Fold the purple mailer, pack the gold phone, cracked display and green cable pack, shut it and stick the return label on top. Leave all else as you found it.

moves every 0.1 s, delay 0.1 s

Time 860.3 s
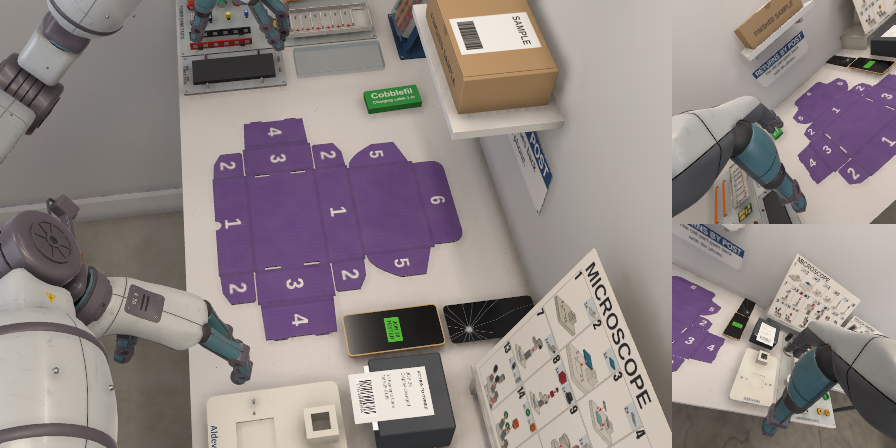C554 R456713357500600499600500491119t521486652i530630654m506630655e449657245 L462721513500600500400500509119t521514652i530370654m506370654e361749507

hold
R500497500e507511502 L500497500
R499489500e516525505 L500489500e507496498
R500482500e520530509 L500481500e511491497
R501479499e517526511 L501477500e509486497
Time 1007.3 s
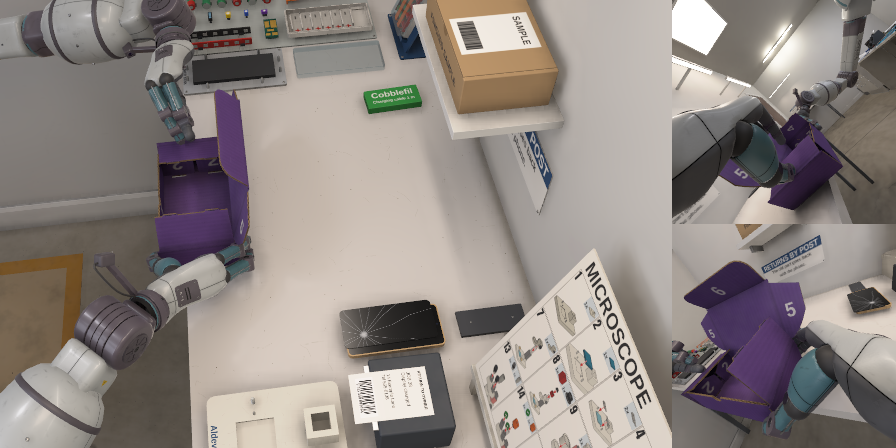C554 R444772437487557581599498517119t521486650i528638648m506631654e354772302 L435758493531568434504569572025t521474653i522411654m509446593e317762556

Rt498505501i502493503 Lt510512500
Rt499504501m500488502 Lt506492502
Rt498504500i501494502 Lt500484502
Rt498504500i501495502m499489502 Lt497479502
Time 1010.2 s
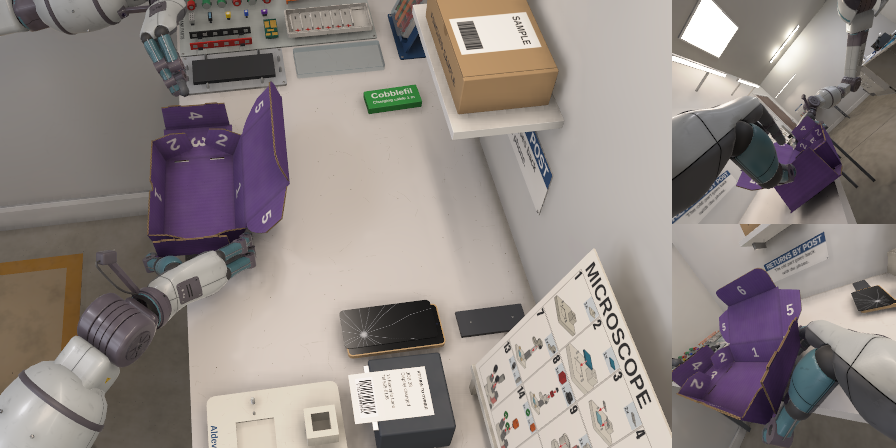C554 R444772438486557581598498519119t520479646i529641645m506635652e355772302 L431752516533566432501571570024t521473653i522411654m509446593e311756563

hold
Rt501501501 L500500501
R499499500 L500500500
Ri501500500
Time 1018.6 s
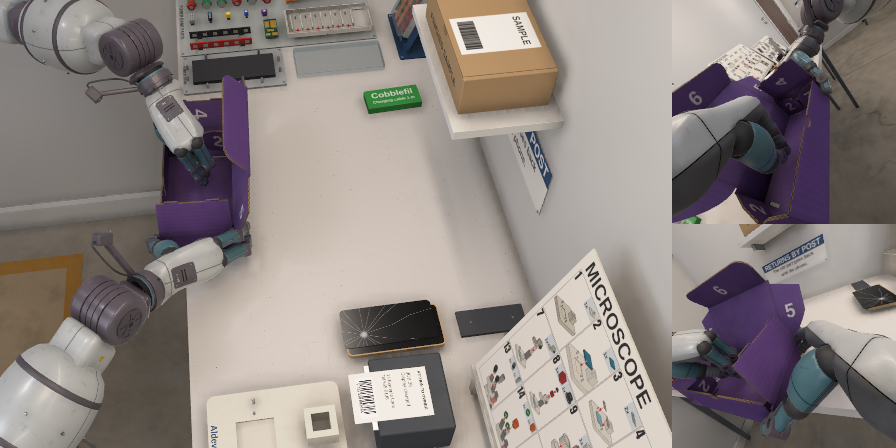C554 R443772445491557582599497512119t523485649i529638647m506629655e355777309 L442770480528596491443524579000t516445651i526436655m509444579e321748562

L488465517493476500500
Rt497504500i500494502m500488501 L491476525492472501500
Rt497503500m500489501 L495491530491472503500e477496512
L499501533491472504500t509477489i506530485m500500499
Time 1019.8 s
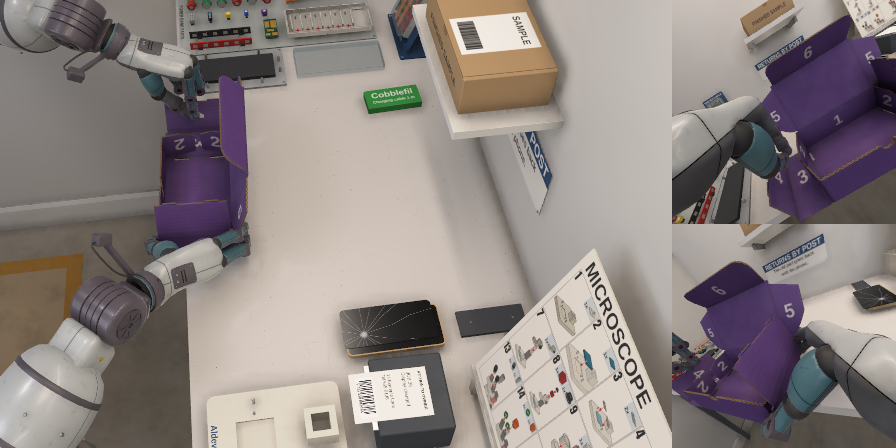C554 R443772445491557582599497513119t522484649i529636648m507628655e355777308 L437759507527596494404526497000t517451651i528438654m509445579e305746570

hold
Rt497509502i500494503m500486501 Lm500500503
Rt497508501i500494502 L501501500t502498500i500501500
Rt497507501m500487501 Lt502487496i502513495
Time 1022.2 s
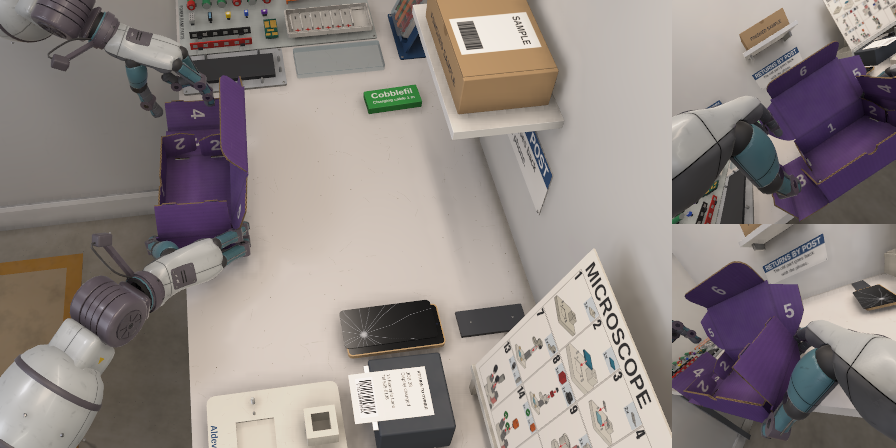C554 R443772445491557582599497513119t522484649i530638648m507628655e355777308 L434751504527596491404528506055t521493653i521390654m509446593e305743572

Rt498506501m499488501 L505499504494530493500
Rt498505501i499495502 L504498505494529492500
Rm500489501 L503498505494527491500
Ri500495502 L502497506494526490500e504524489
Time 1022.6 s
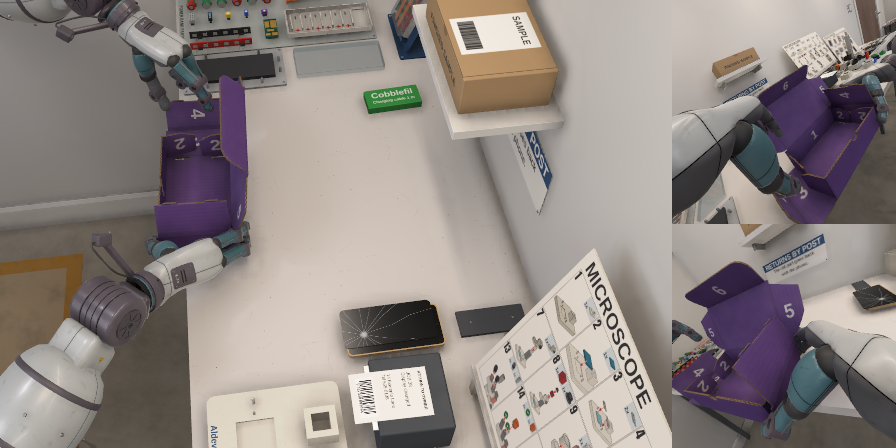C554 R443772445491557582599497513119t522484649i529639647m506629655e355777308 L436750504528592472418538543055t521493653i521391655m509446593e300740575

Rt498504501 L501498507494527489500e512538479
Rt498504500i500496502 L500499509494529487500e519539475
L498499511494530484500
L497499512494530483500
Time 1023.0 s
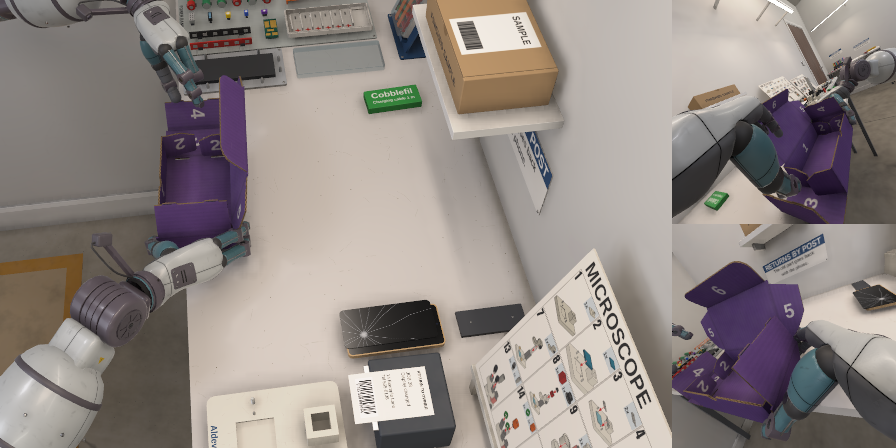C554 R443772445491557582599497513119t522483649i530639647m507628655e355777308 L435748507529583453449556566054t521493653i521391655m509446593e304751568

Rt499506501i499494502 L497499513494529482500
Rt499507502i499493503m499488501 L496501515494528480500
Rt499508502 L497501513495523482500
Rm499487501 L498502507497513490500
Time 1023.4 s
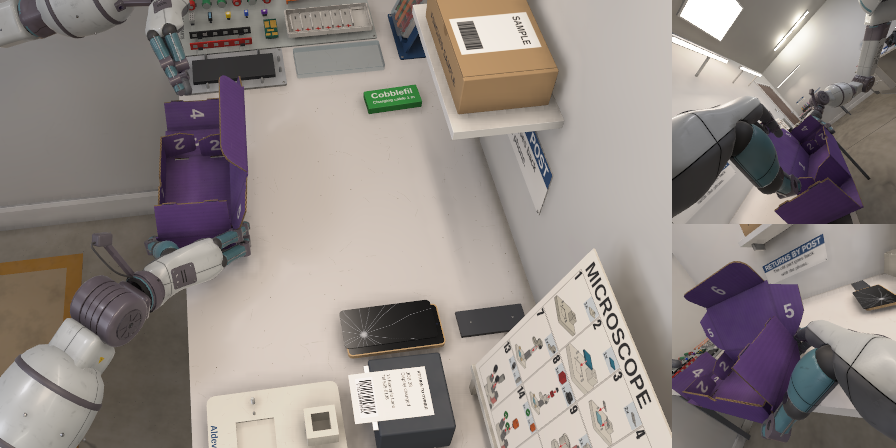C554 R443772445491557582599497513119t522483649i530638648m507628655e355777308 L433747512529569434497570571054t521493653i521391655m509446593e316760558

Rt499507501i499494502m500488500
L500501500
Rt498505501i499495502m500489501
hold
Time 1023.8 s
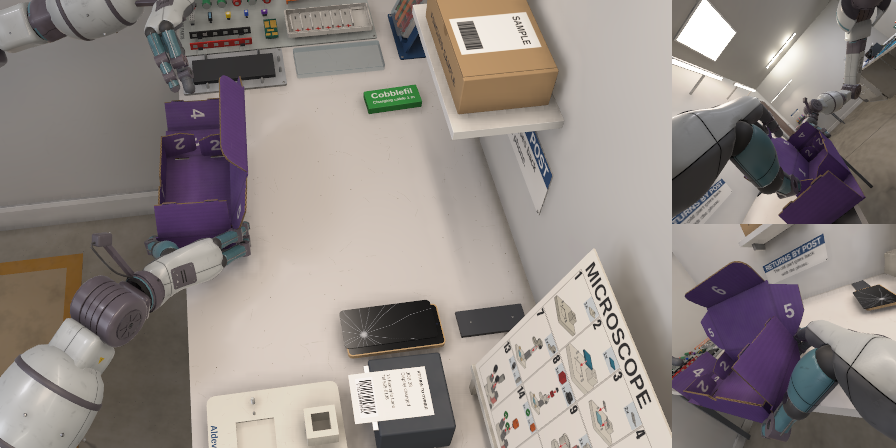C554 R443772445491557582599497513119t522483649i529638648m507628655e355777308 L433747513528566431505571570054t521493653i521391655m509446593e320761555

hold
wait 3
Rt498504501m499490501 L500503505498501500500t500503500i500497500
L501505509497502500500t500507500i500493500
Ri500496502 L501506512496502500500t500510500i500490500
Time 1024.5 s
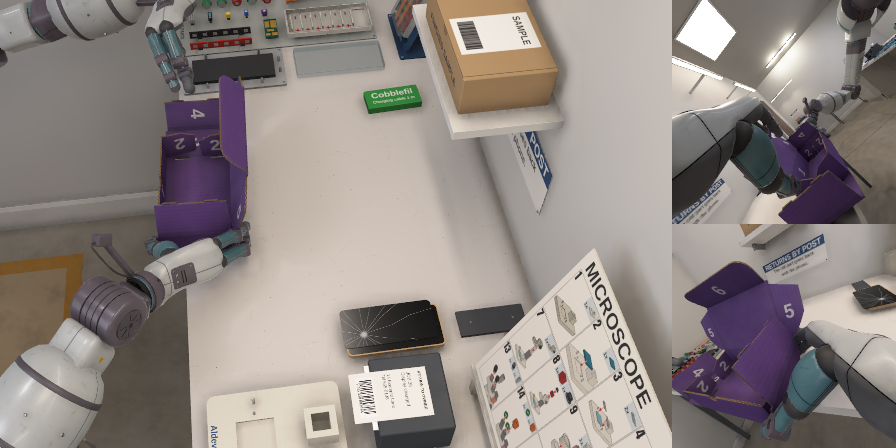C554 R443772445491557582599497513119t522483649i529639648m507628655e355777308 L433747513527566430506572569055t521493653i521391655m509446593e321761554

L501506510496501500500t500511500i500489500
Rt499504500 L501511505t500509500i500492500
Rm500491500 L501517500499500500500e498504498
Rt499503500 L500519497
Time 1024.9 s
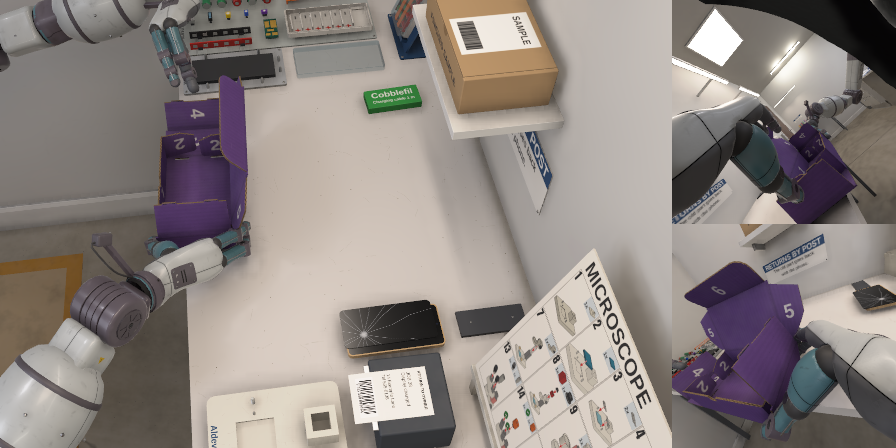C554 R443772445491557582599497513119t522482649i530640648m506628655e355777308 L433750517526562426507575566074t521506653i521377655m509446593e322762553

Rt499505501i499495502m500491501 L500520497
Rt499506502i499494502m500490501 L500520496
L500518496
L500515496
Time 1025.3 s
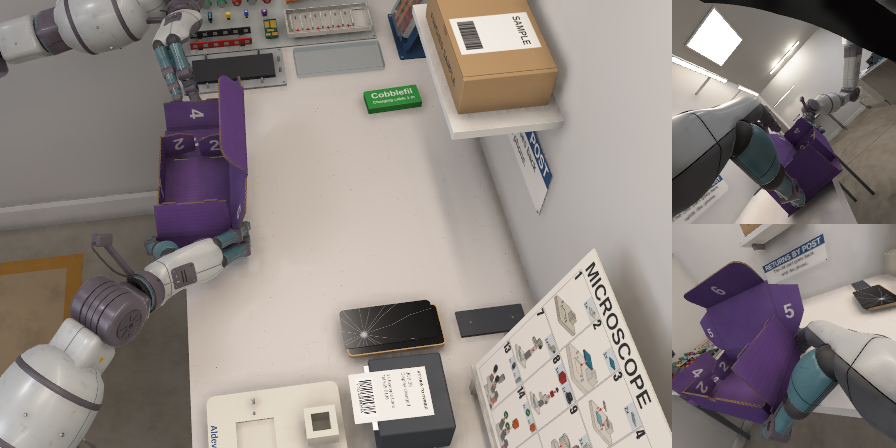C554 R443772445491557582599497513119t522482648i529639648m507627655e355777308 L433759516526562426507576565077t521508653i521377655m509446593e321765551

Ri500496502 L501512495
L501510494
Rt499504501m499491501 L501508494
Ri499496501 L501505496
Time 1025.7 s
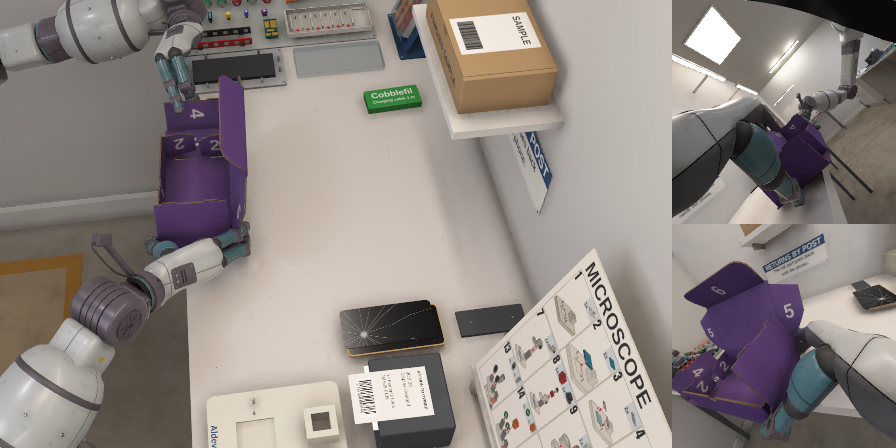C554 R443772445491557582599497513119t522482649i530639648m507628655e355777308 L433764514526562426507575565077t521508653i521377655m509446593e320767550

Rt499503500
Rm500492500 Lt501501500
Rm500491500 L500502500
Rt498508502i500495502m500489501 L500502499
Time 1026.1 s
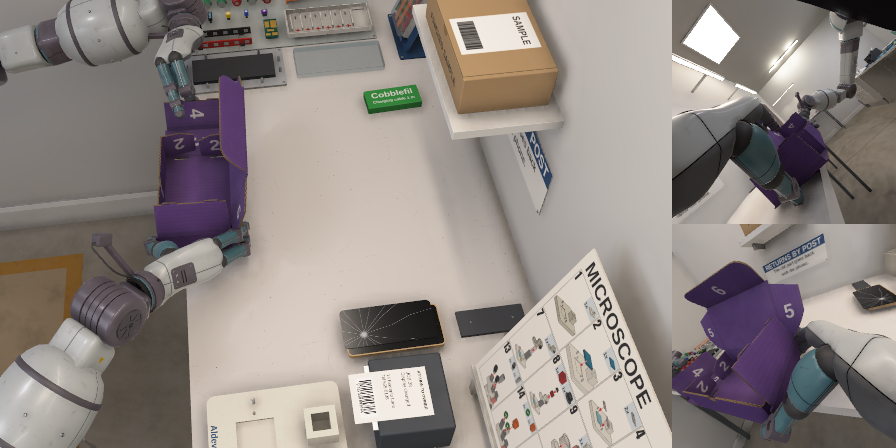C554 R443772445491557582599497513119t522482648i529638648m507628655e355777308 L433765513526562426507575566075t520506654i521377655m509446593e320768549

Rt498509502i500494502m500488501 L501502496t502502499
R500501500 L502502492t502503499
Ri500495502 L502502490t502503499
L501500491t502503499e500500500
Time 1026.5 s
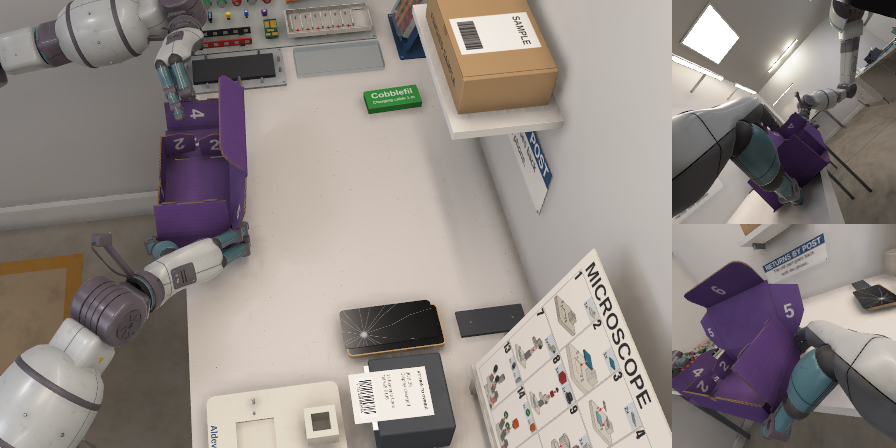C554 R443772445491557582599497513119t522483649i530637648m507628655e355777308 L434765511526562426507575566076t520507653i521377655m509446593e320768549

L501498494t503503500
Rt498506501i499496502m499488501 L501495496t503502500
L500493496
L500492496t499499500
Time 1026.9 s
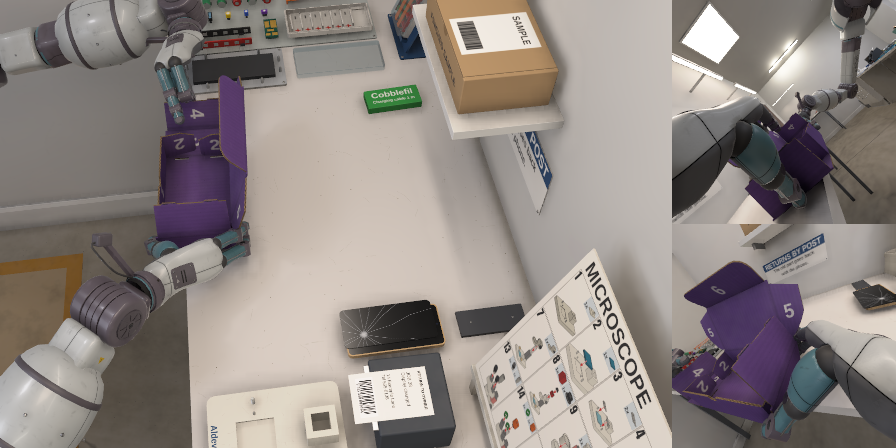C554 R443772445491557582599497513119t522483649i530638648m507628655e355777308 L434764508526562426507575566079t523510653i521377655m509446593e320768549

L501493496t498498500
Rt498506501m499489501 L501494495t498497501
Rm500490501 L501494494t499496501
Rt498505501i500496502 L501495494t499495501
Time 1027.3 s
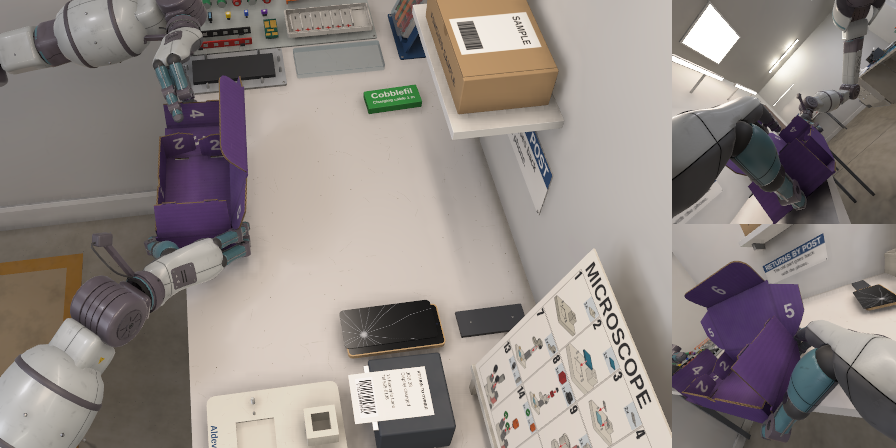C554 R443772445491557582599497513119t522482648i529638648m506628655e355777308 L434761506526562426507575566080t522512652i521377655m509446593e320768549

L501497496t499494501
Lt499494501
hold
Lt500494501
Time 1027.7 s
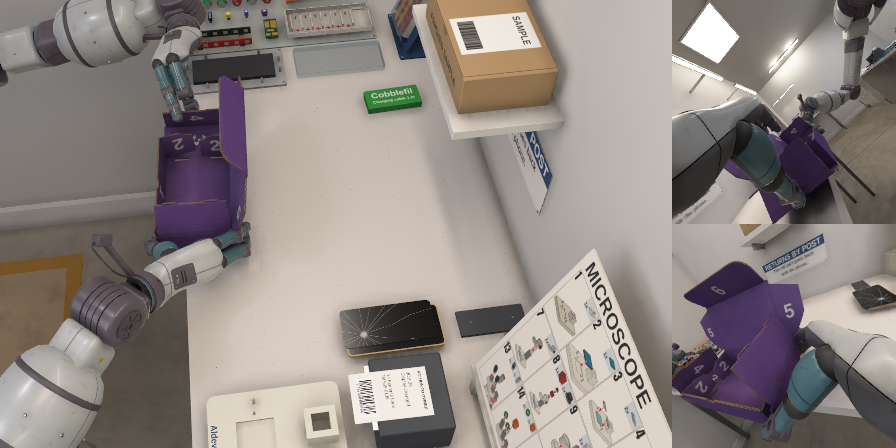C554 R443772445491557582599497513119t521481648i529639648m507628655e355777308 L434759505526562426506575566078t521509653i521377655m509446593e320768549

hold
Rt500505501
Rm499491501
hold
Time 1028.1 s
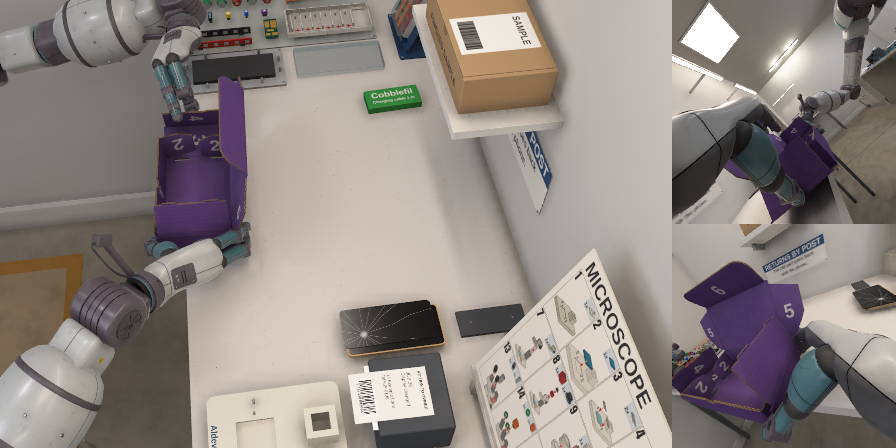C554 R443772445491557582599497513119t521481648i529639648m507628655e355777308 L434759505526563426506575566076t521507653i521377655m509446593e320768549

L500501497
L501502495
L501503494
L501503493t501496502
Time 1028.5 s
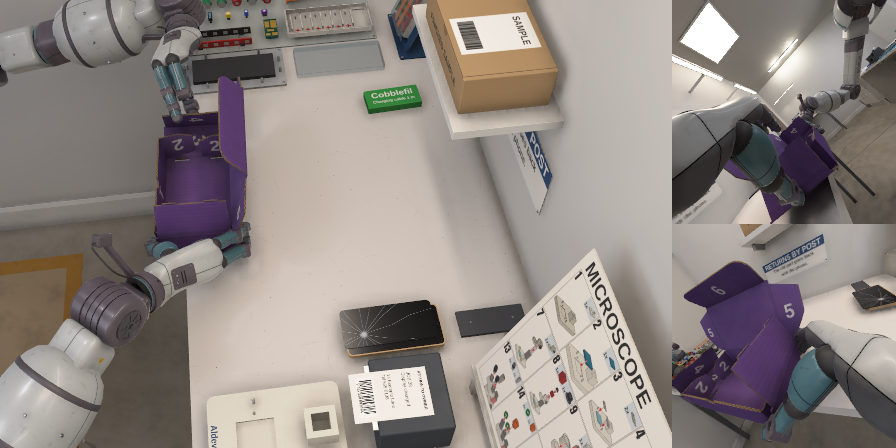C554 R443772445491557582599497513119t521481648i529639648m506628655e355777308 L434759505526563427506575566077t520508653i521377655m509446593e320768549

L501503493
Lt502494502
Lt502492502
Lt502491502
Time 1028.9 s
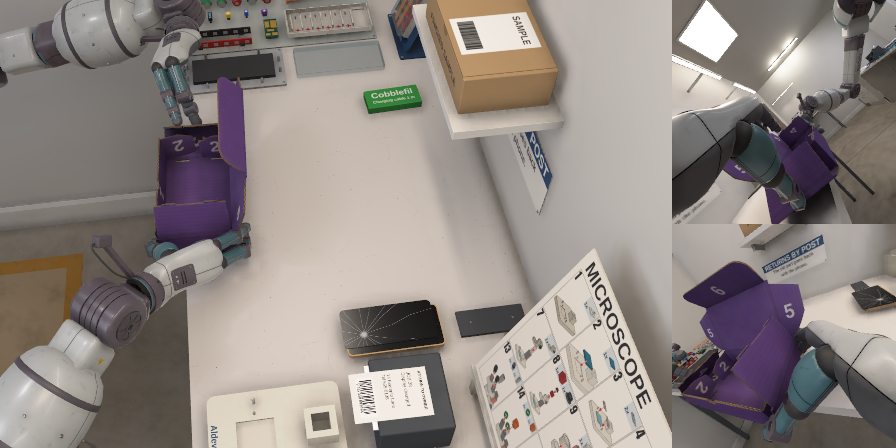C554 R443772445491557582599497513119t520481648i529639648m506628655e355777308 L434760504526563427506574567080t521511653i521377655m509446593e320768549

Lt502490502
L500502499t501493501i500502500
L500503503t500492501i500506500
L500503507t500490501i500508500
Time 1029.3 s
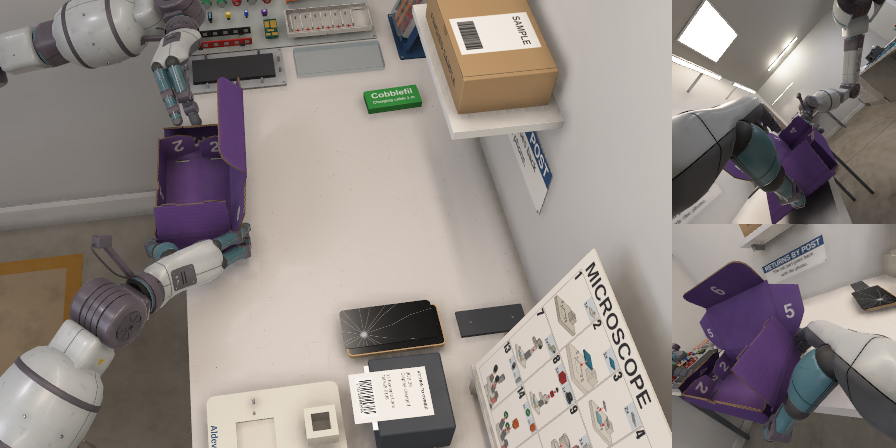C554 R443772444491557582599497513119t520481648i529639648m506628655e355777308 L434760504526563427506574567077t521509653i521379655m509446593e320768549

L499502512t501488500i500510499
L498499515501500500500t501487500i500510499
L496497516506499502500t500489500i500509500e495487514
L495495513511497504500t500495500i500504500
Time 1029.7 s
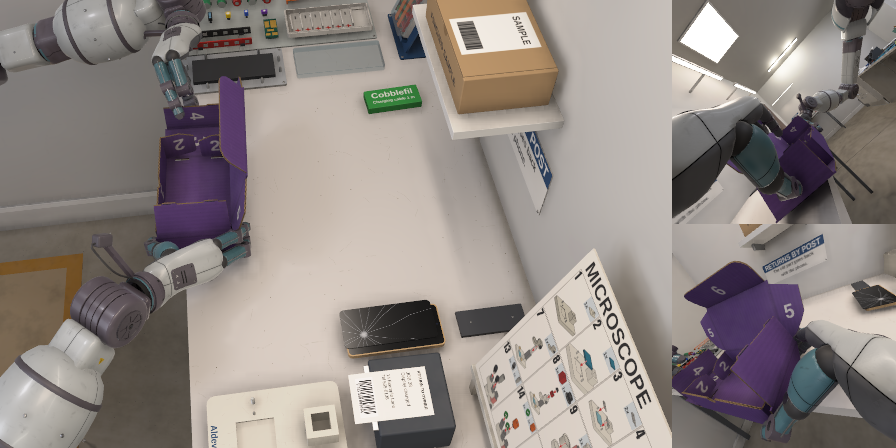C554 R443772445491557582599497513119t522481648i529639648m506627655e355777308 L433760509526564428506573568057t522495653i521391654m509446593e320767550

L494495510515496506500t500495500i500503500
L494497508517496506500t500496500i500505500m500500499
L495497508517497506500t499500500i500501500m499500500
L494497508517497506500t500499500i500501500m499500500
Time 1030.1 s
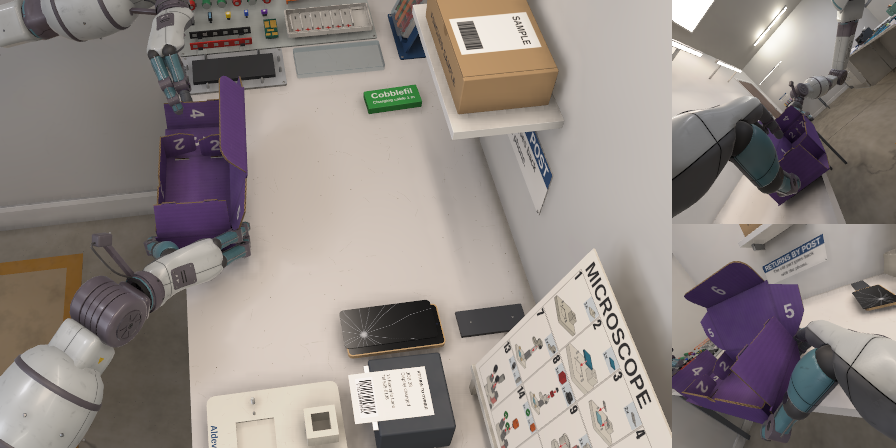C554 R443772445491557582599497513119t522481648i529639648m506627655e355777308 L431759514523580445497557582048t521489653i521397654m509446593e317759558

L493497509517497506500i500498500m500500501
L494497508513498505500
L497498504507499503500
hold
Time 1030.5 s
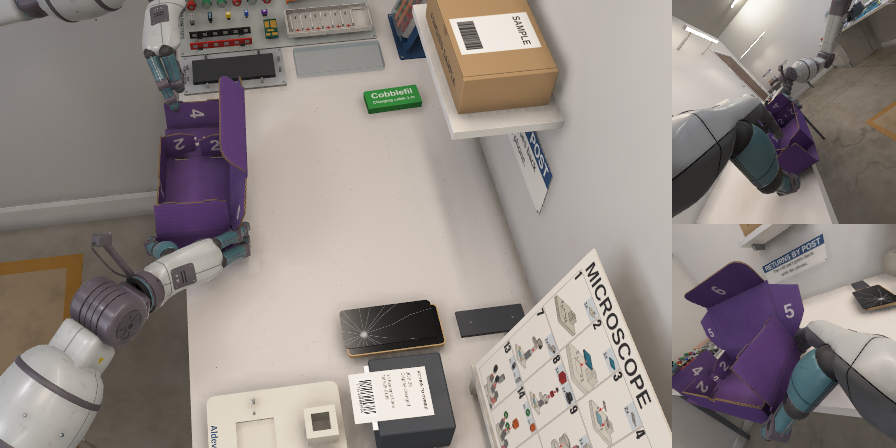C554 R443772445491557582599497513119t522481648i529639648m506627655e355777308 L428758518518592464490538592048t521489653i521396654m508446593e316751563

hold
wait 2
Lm500503503
Lm499497509
Lm499497509
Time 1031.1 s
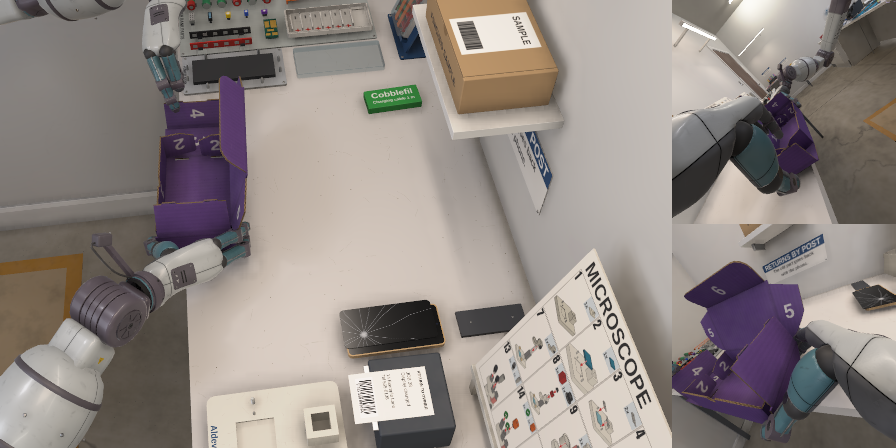C554 R443772445491557582599497513119t522481648i529639648m506627655e355777308 L428758518518592465490537592048t521489653i521395654m508447595e316750564

Lm499496509
Lm499495509
Lm500495509
Lm500494509
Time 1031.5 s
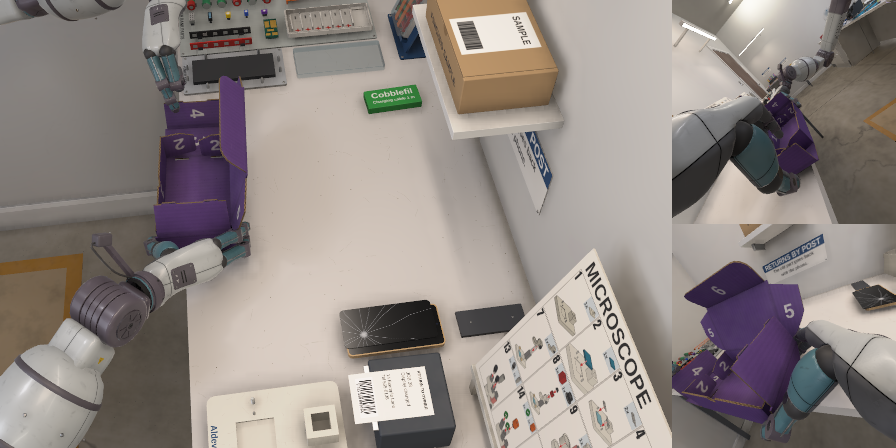C554 R443772445491557582599497513119t522481648i529639648m506627655e355777308 L428758518518592465490537592051t521489653i522394654m507442607e316750564

Lm500494509
Lm500493509
Lm500492508
Lm500492508
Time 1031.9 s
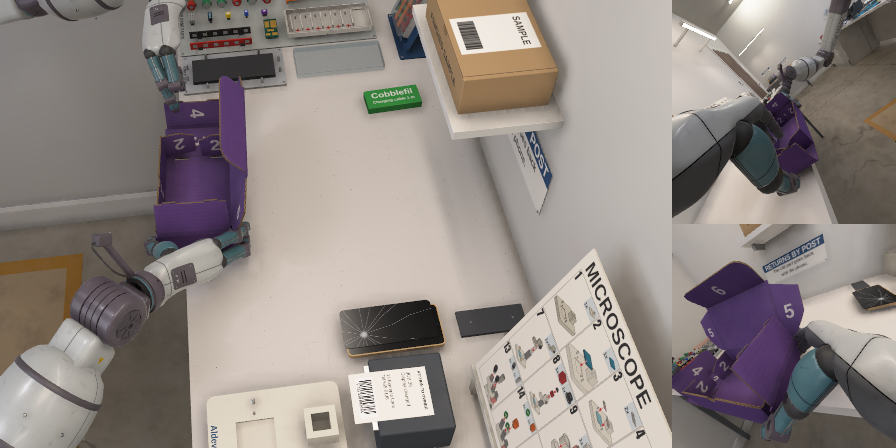C554 R443772445491557582599497513119t522481648i529639648m506627655e355777308 L428758518518592465490537592054t521489653i522395655m507434618e316750564

Lm500491508
Lm500507501
Lm500504503
Lm499490507
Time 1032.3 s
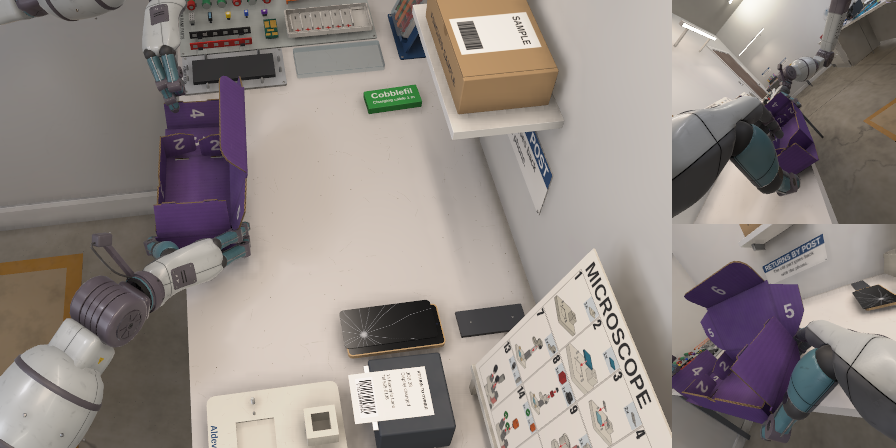C554 R443772445491557582599497513119t522481648i529639648m506627655e355777308 L428758518518592465490537592056t521489653i522396655m507431626e316750564

Lm500490508
Lm500489507
Lm500488506
Lm500488506
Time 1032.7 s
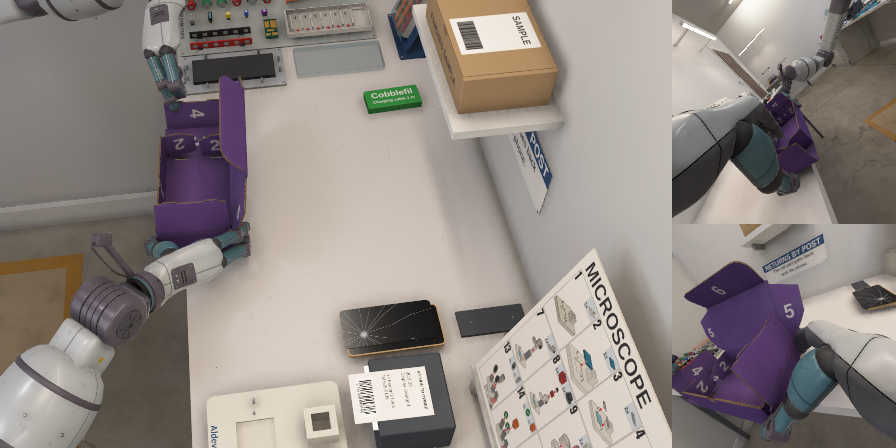C554 R443772445491557582599497513119t522481648i529639648m506627655e355777308 L428758518518592465490537592061t521489653i522395655m507421634e316750564

Lm500488505
Lm500487505
Rt498505501 Lm500487504
Lm500486504
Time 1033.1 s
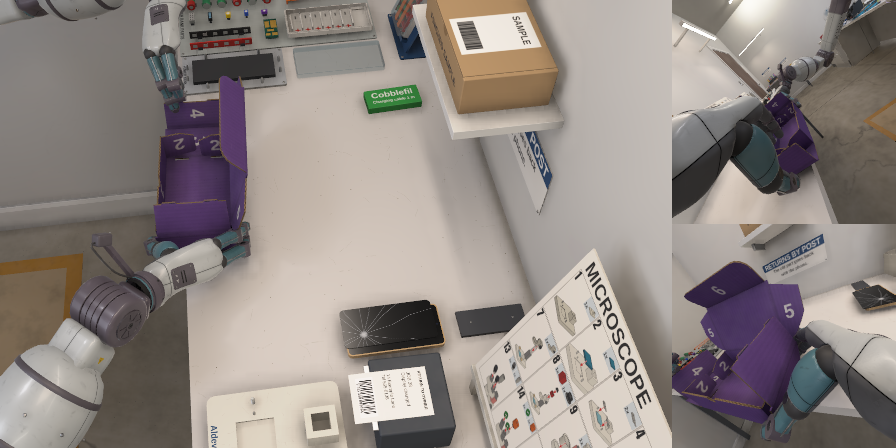C554 R443772445491557582599497513119t522481648i529639648m506627655e355777308 L428758518518592465490537592069t521489653i522394655m506406641e316750564

Lm501486503
Lm501486502
L501501501m501485501
L501506501m500485500
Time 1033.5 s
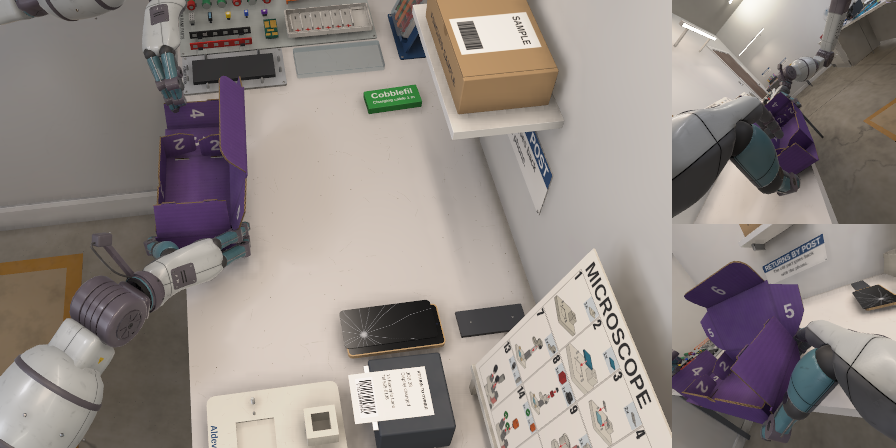C554 R443772445491557582599497513119t522481648i529639648m506627655e355777308 L428758518518592465490537592077t521489653i522395655m506388645e316750564

L500511500m500485500
L500513500501500500500m500486499e498501501
L500512500m500489500e498500501
L500512501501501500500m500491500
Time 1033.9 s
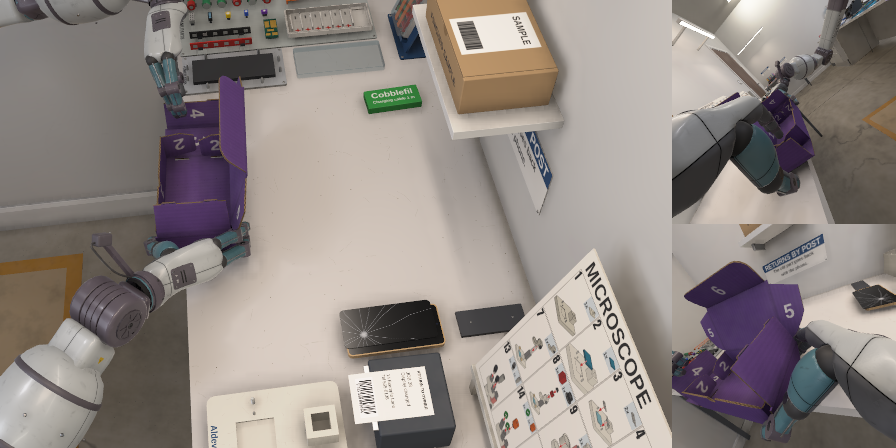C554 R443772445491557582599497513119t522481648i529639648m506627655e355777308 L428762518518592466490536593087t521489653i521395654m506370645e315751563

L500513501501501500500m500494501
L501513501502500500500m500494501
L501513500m500495501
L500513500501500501500m500495501
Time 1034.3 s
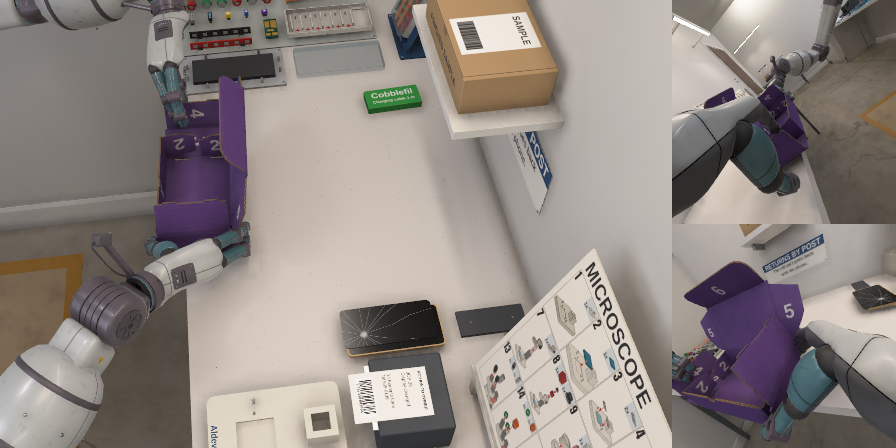C554 R443772445491557582599497513119t522481648i529639648m506627655e355777308 L428768519517593467491535593091t521489653i521395654m506361646e315752563

L500512499m500495500
L501509495501501500500m500494500
L502506490m500494500
L502503487m500495500
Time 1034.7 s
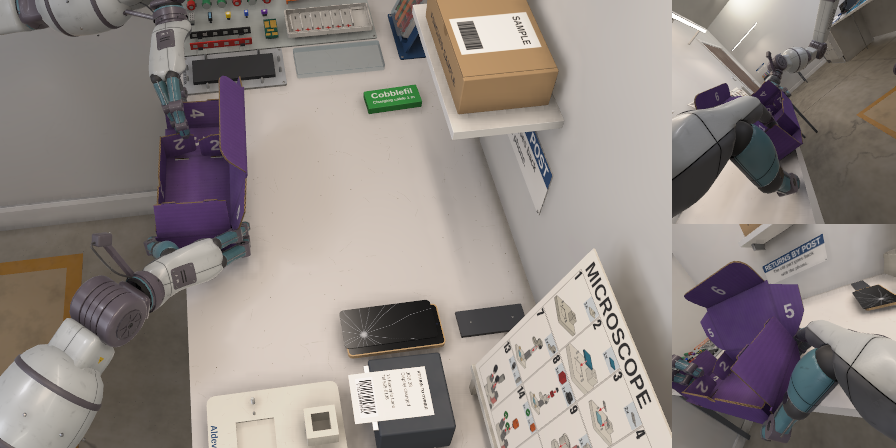C554 R443772445491557582599497513119t522481648i529639648m506627655e355777308 L428772518517593468491534594094t521489653i521395654m506354646e314754562

L501501487m500495500
L501500487m500495500
L502500487m500495500
L502500488m500495499
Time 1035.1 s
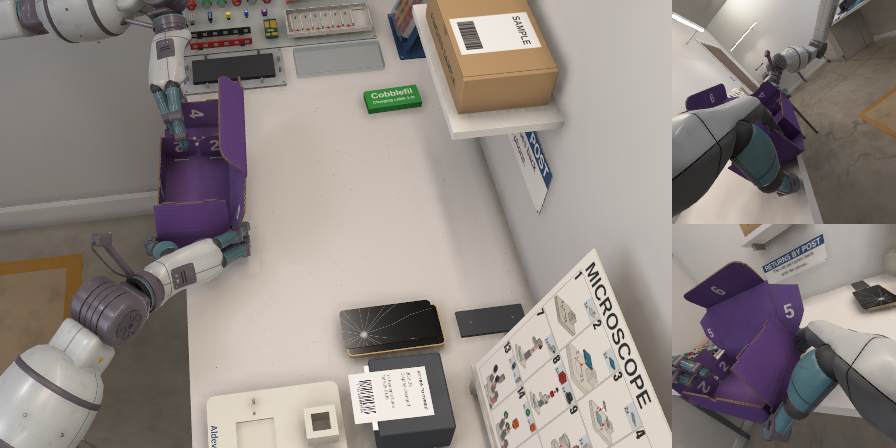C554 R443772445491557582599497513119t521482648i529639648m506627655e355777308 L429773512516593468491533594098t521489653i521395655m506347646e315755561

L502500489501499500500m500495499
L501500490503499500500m500495499
L501499490505499500500m500495499e503494503
L502497491508499501500m500495499
